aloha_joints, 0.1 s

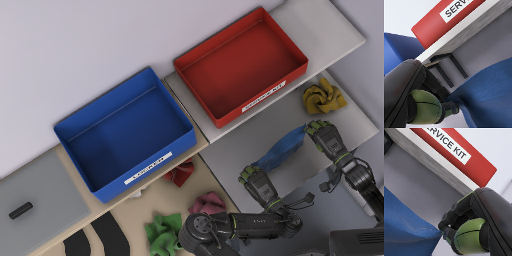R joints -6 10 -4 142 -6 -51 15, 461 -211 274, 75 -1 -67, 67 -1 75, 0, tips 15 50 120, 22 56 125, 4 51 123, -12 50 121, -28 52 110. L joints 93 13 -121 128 0 -113 121, 463 17 273, 75 -1 -67, -67 0 -75, 0, tips 16 -41 126, 17 -53 126, 4 -46 125, -12 -47 122, -27 -49 110. Torso joints 472. Base. Camera 51 321 1932, 36 -13 -92, -55 -83 -10
[1.631, 0.224, -2.117, 2.233, 0.005, -1.966, 2.109, 0.00, 0.016, -0.041, 0.126, 0.017, -0.053, 0.126, 0.004, -0.046, 0.125, -0.012, -0.047, 0.122, -0.027, -0.049, 0.110, -0.106, 0.183, -0.069, 2.474, -0.112, -0.884, 0.253, 0.00, 0.015, 0.050, 0.120, 0.022, 0.056, 0.125, 0.004, 0.051, 0.123, -0.012, 0.050, 0.121, -0.028, 0.052, 0.110, 0.472, 0.000, 0.000, 0.000]

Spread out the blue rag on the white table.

[1.568, 0.257, -2.066, 2.232, -0.057, -1.965, 2.032, 0.00, 0.018, -0.073, 0.110, 0.020, -0.035, 0.118, 0.005, -0.039, 0.121, -0.012, -0.047, 0.122, -0.027, -0.050, 0.110, -0.108, 0.181, -0.069, 2.472, -0.115, -0.880, 0.254, 0.00, 0.018, 0.065, 0.112, 0.020, 0.041, 0.119, 0.005, 0.048, 0.122, -0.012, 0.051, 0.121, -0.028, 0.052, 0.110, 0.473, 0.000, 0.000, 0.000]
